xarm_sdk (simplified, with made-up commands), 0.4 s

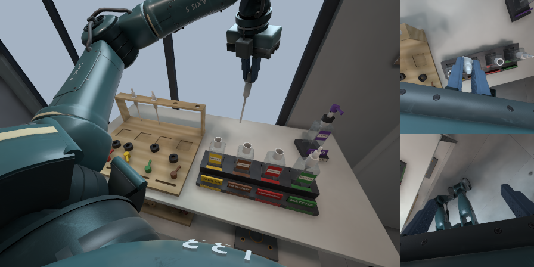R 339 -351 1151, 0 0 -100, -34 -94 0, 110. L 521 223 1176, 34 -1 -94, -5 -100 -1, 14. Base. Head 39 40. Camera 95 54 1335, 59 48 -65, 64 -77 0
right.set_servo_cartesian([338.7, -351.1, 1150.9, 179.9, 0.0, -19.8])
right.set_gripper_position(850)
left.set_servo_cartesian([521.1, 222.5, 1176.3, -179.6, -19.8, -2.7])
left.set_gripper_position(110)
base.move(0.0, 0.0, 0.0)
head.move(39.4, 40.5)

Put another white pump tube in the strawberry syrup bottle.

right.set_servo_cartesian([338.7, -351.3, 1150.9, 179.9, 0.0, -19.8])
left.set_servo_cartesian([521.2, 103.2, 1167.0, -180.2, -19.8, -15.9])
left.set_gripper_position(3)
